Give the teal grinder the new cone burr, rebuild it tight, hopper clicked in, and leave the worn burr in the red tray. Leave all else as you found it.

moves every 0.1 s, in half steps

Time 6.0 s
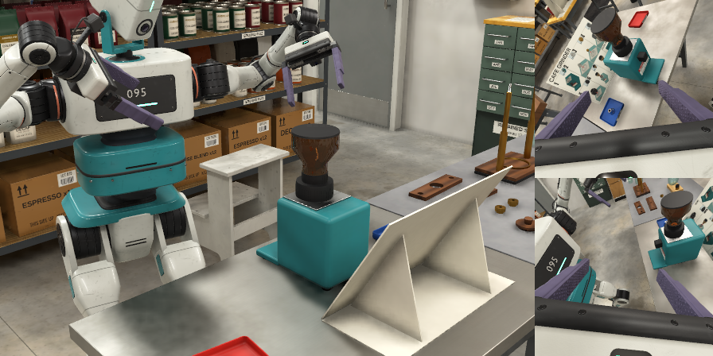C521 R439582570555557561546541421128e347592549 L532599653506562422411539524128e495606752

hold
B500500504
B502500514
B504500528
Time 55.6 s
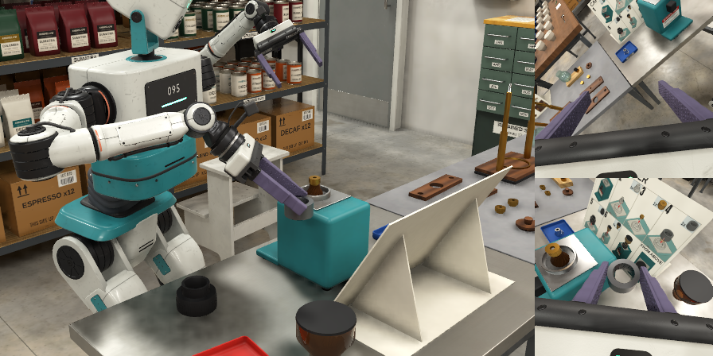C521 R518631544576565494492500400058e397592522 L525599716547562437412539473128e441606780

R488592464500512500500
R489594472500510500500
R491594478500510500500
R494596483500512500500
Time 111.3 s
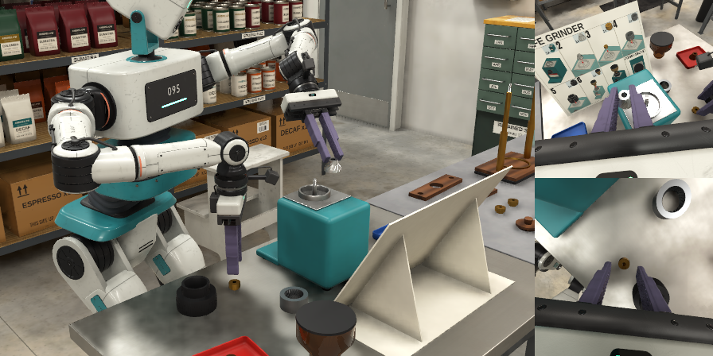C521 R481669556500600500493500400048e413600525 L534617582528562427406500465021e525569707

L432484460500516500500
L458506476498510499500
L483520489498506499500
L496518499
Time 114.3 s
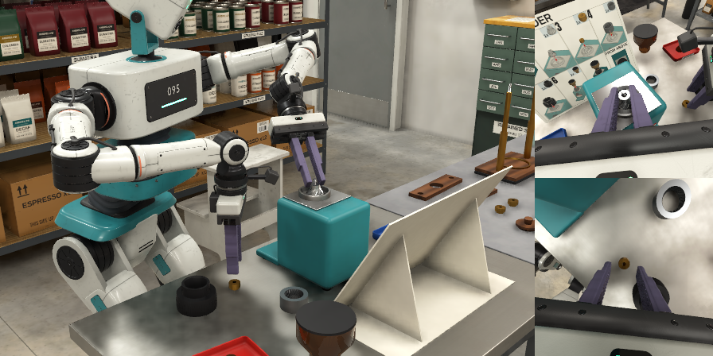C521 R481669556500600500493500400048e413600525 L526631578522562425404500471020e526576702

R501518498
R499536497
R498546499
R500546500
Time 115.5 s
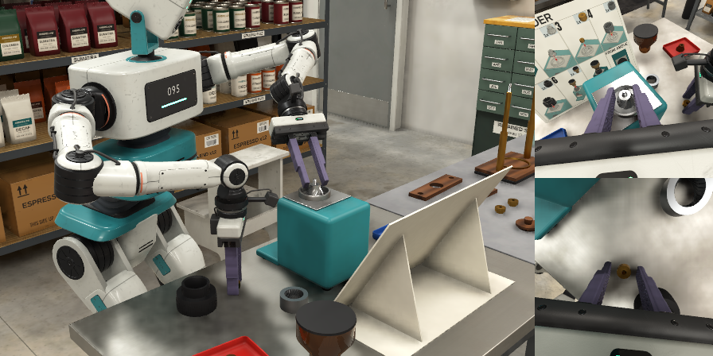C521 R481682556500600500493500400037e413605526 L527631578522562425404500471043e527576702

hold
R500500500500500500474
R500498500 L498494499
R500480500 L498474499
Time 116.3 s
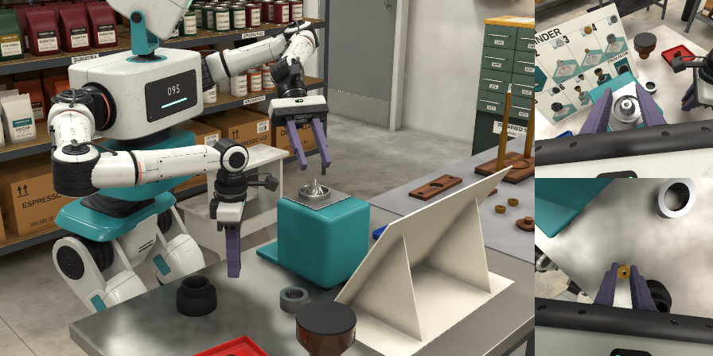C521 R481672556501600500493500400022e412602525 L527619578522562425404500471043e525570703

L500490500
hold
hold
R501482503500486500500 L513498522502494501500
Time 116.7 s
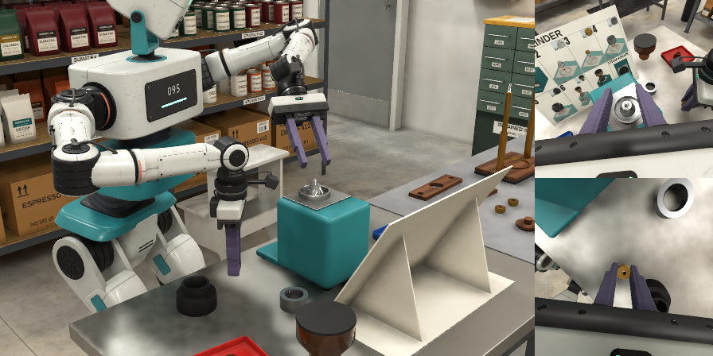C521 R481672556500600500494500400022e413601525 L527619579523562425404500471043e524569703

R505460504500470500500 L530496547502486501500
R514440507500454500500 L544492572502480501500
R523428513500442500500 L555490588504478501500
R532422518499436502500 L560490597503476503500
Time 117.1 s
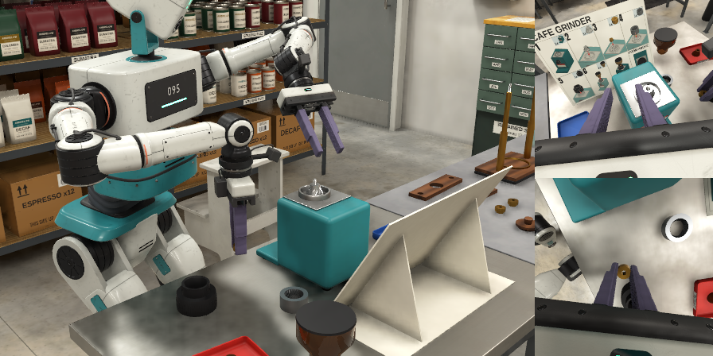C521 R485658558500600500531500405022e416596526 L537617595533564430410500457043e524568715

R537424520499436502500e545460517 L560490599503474503500e482500577
R543428522500434500500 L560490599504474501500e480500572
R544430525500434500500 L558488598504474501500e479506569
R548434526500436500500 L558490598504474501500e477510564
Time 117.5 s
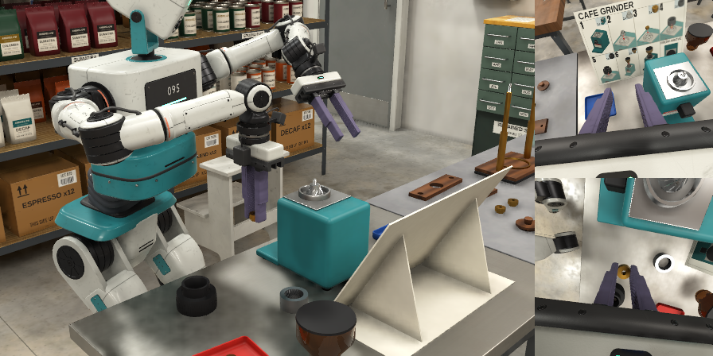C521 R494642563500600500573500432022e426588531 L550615617545565439420499440043e519570732

R552436528500436500500 L557490594504474501500e477512557
R553440530500434500500 L545492574504480501500e482510542
R557442531499434497500e549454546 L532496552504486501500e488506527
R560446533499434497500e551450553 L516498527502492501500
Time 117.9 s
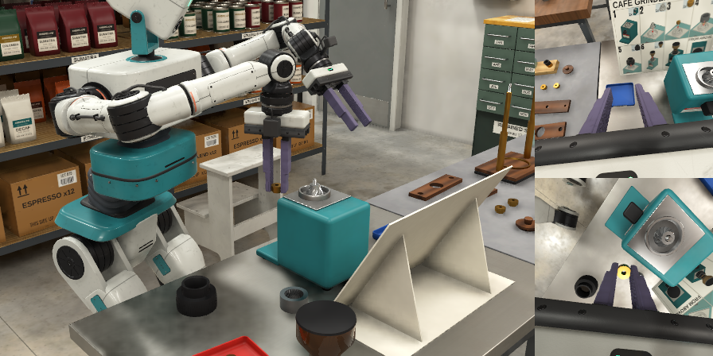C521 R507629569500600500597500475022e438580540 L559613632552567447429500430043e515572742

R563450532501434498500
R566458535500434500500 L500500500
R568466536498436499500
R560488533499442497500
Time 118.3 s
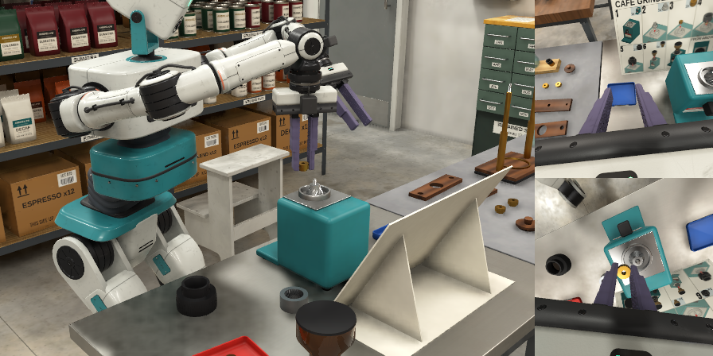C521 R521620577499600500597501524022e451574555 L559613632552567447429500429043e515572742

R548510526499452497500
R527526512499468497500
R511528504501484498500
R502518501501494498500
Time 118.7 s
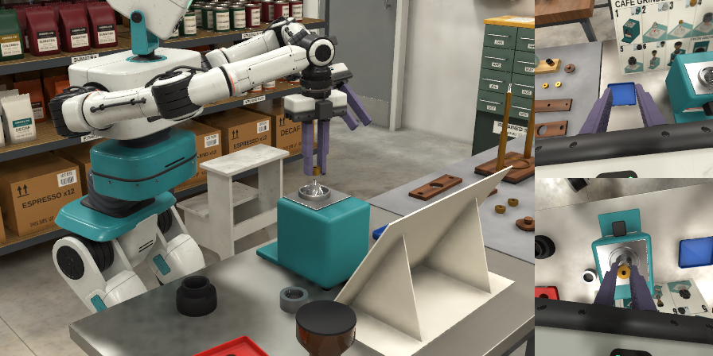C521 R526625580500600500590500543022e456576561 L559613632552567447429500430043e515572742

R500506500500498500500
hold
hold
hold
R501504498
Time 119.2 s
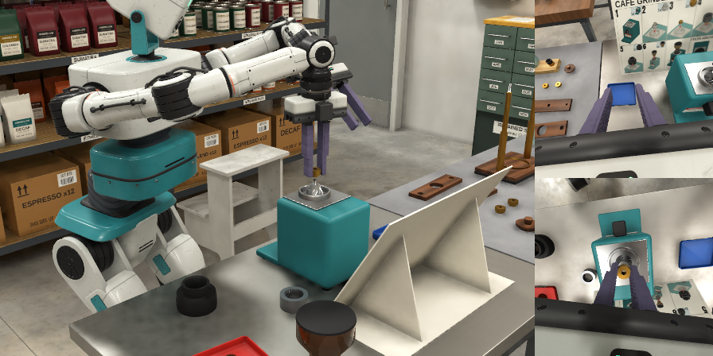C521 R526625580500600500590500544022e456576561 L559613632552567447429500430043e515572742

R501508498
R499508497
R498508499
R500510500
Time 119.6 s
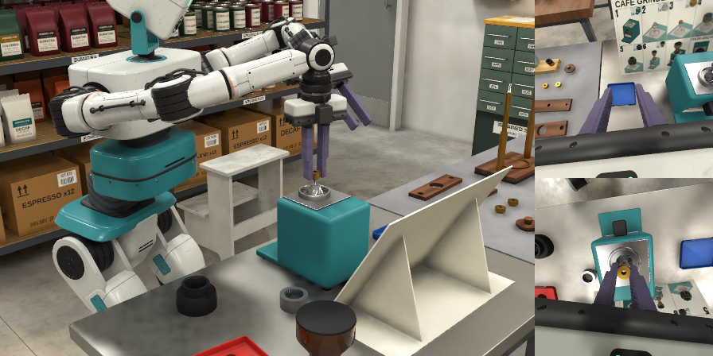C521 R526627580500600500590500544022e455577560 L559613632552567447429500430043e515572742

R500510500
R500508500
R500508500
hold
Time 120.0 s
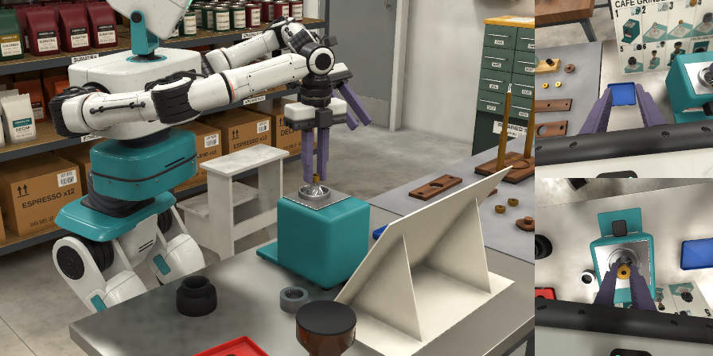C521 R526629580500600500590500544022e455578560 L559613632552567447429500430043e515572742

hold
R500502500500546500500
R500504500500592500500
R501504498500608500500
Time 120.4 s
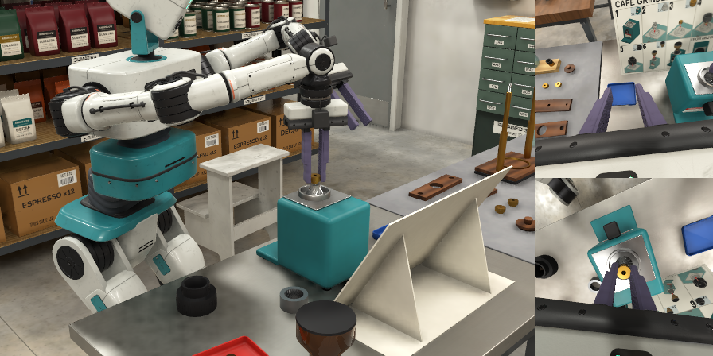C521 R526629580500600500599500511022e455578560 L559613632552567447429500430043e515572742

R501506498500610500500
R501506498500610500500
R501506498500610500500
R500506500500610500500
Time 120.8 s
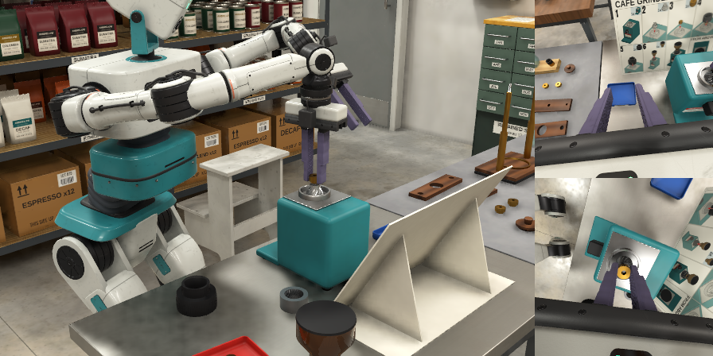C521 R526629580500600500575500434022e455577560 L559613632552567447429500430043e515572742

R500506500500610500500
R498506499500610500500
R498506499500610500500
R498506499500610500500
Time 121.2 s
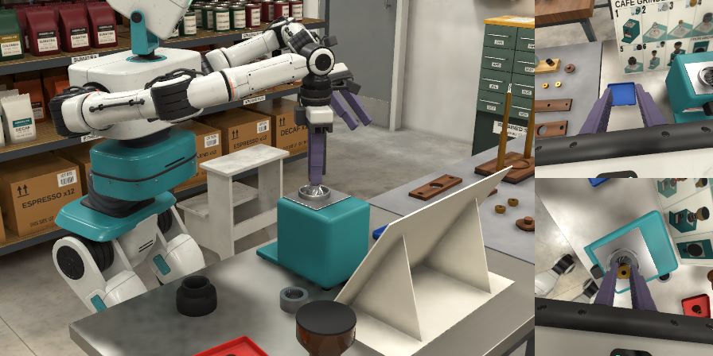C521 R526629580500600500501500400022e455577560 L559613632552567447429500430043e515572742

R498506499500610500500
R498506499500610500500
R498506499500610500500
R498506499500610500500
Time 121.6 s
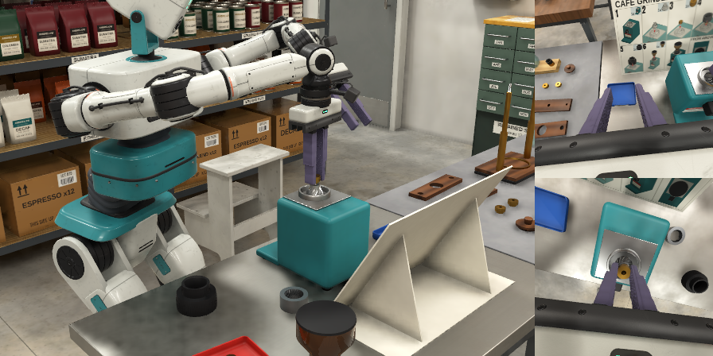C521 R526629580500600500427500432022e455576560 L559613632552567447429500430043e515572742

R498506499500610500500
R499506502500610500500
R499506502500610500500
R499506502500610500500
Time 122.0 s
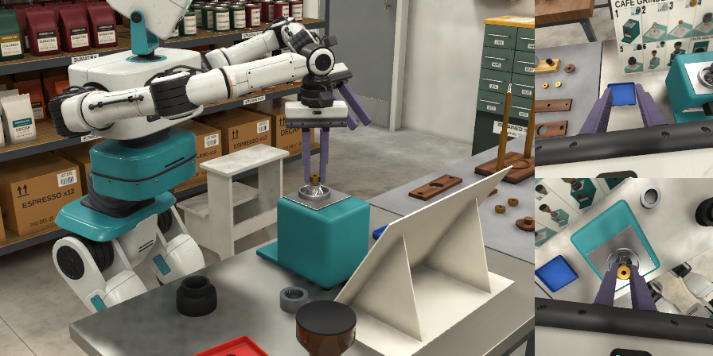C521 R526629580500600500400500509022e455575560 L559613632552567447429500430043e515572742

R499506502500608500500
R499506502500602500500
R499506502500588500500
R500506500500552500500
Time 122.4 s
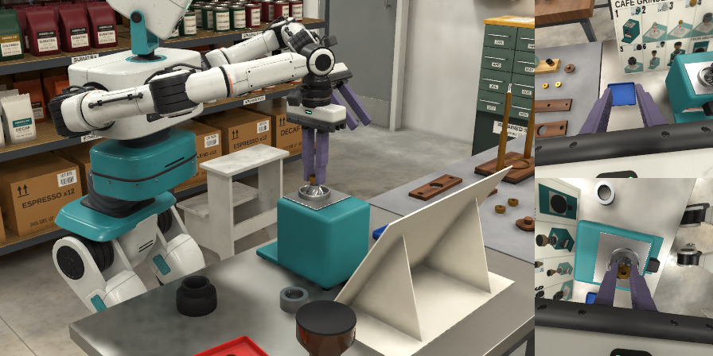C521 R526629580500600500433500575022e455574560 L559613632552567447429500430043e515572742

R500506500500518500500
hold
hold
R500500500500500500500
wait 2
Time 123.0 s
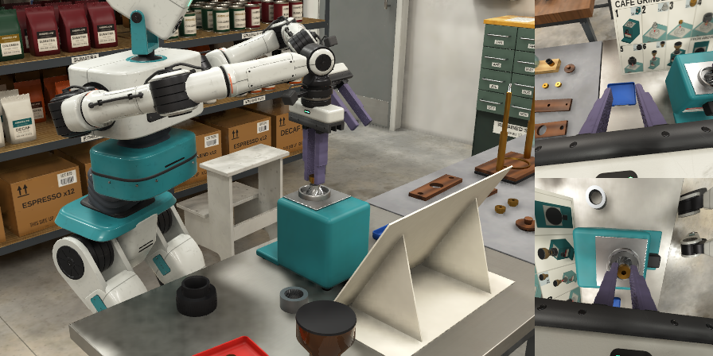C521 R526629580500600500440500580022e455574560 L559613632552567447429500430043e515572742

hold
R500500500500500500515
hold
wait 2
R500500500500496500500
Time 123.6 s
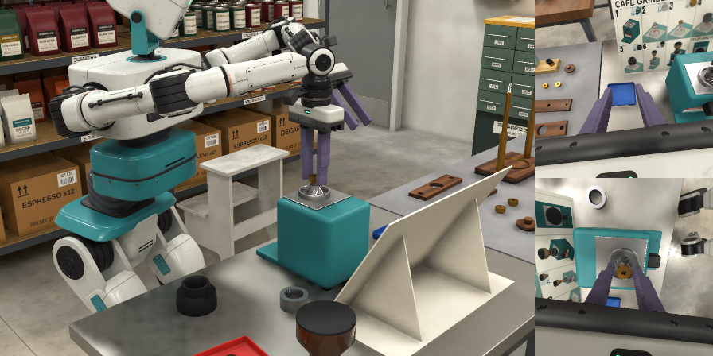C521 R526629580500600500440500580037e455574560 L559613632552567447429500430043e515572742

R500502500500460500500
R500504500500418500500
R500502500500396500500
R500500500500392500500
